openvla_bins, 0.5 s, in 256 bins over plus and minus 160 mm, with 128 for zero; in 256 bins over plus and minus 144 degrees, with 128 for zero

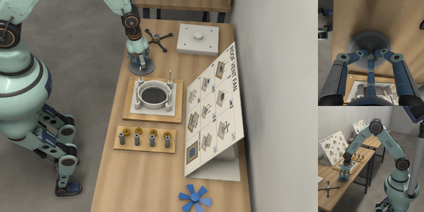R -78 -193 1528, 13 61 78, 97 9 -24, 22, tips 0 -19 147, 16 9 147, -16 9 147. Base. Camera 1071, 1 -64 -77

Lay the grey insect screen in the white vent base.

128 128 128 128 128 128 0 128 134 126 120 123 125 136 123 125 128 128 128
